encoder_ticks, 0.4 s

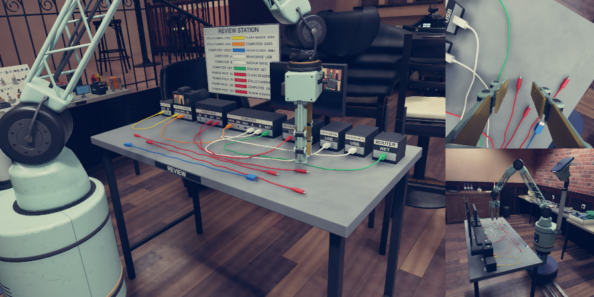R joints 34 32 113 1 35 37, 602 -384 72, 0 1 -100, -95 -32 0, 56. Torso joints 17. Base. Camera -251 -874 466, 67 65 -36, 67 -74 -8
2435,2414,3334,2055,2444,2468,56,17,0,0,2048

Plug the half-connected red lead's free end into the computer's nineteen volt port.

2428,2430,3350,2049,2411,2525,21,17,0,0,2048
